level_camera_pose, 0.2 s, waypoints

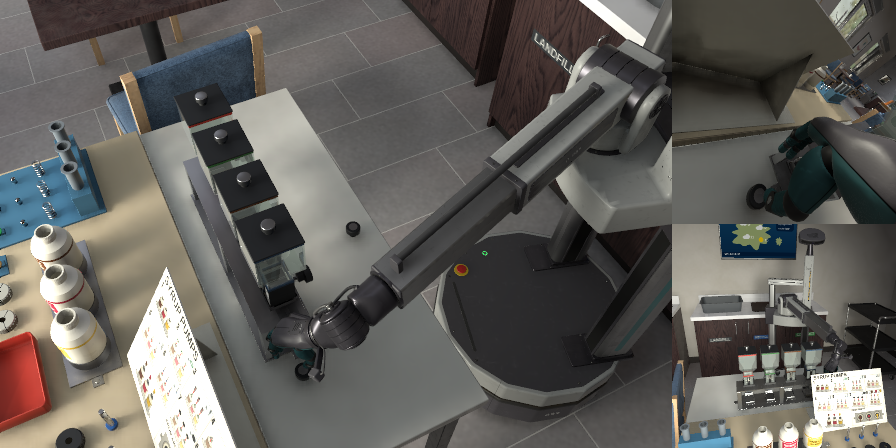R -99 1200 558, 0 100 -1, -90 0 43, 51, tips 15 15 122, 23 80 123, 6 81 123, -9 31 78, -18 32 70. Base. Camera 1322, -1 80 60, 100 1 0
R475800389500600499410500543051t500500500i500500500m500500500r500500500l500500500 B500500500

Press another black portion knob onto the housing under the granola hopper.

R479811392500600499416500555051r500500499
